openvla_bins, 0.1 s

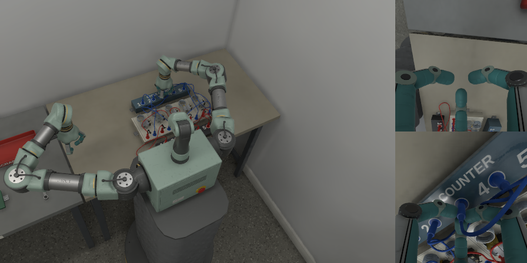R -191 -205 1934, -12 56 82, 76 58 -29, 4, tips 0 -13 132, 5 9 130, -6 3 128. L -557 67 1537, -12 57 81, -90 -40 16, 24, tips 0 20 133, 17 -10 132, -17 -10 133. Base. Camera 1540, 11 -57 -81

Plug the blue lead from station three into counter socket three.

128 128 128 128 128 128 0 128 128 128 128 128 128 128 128 128 128 128 128 128 128 128 43 128 128 128 128 128 128 128 128 128 128 128 128
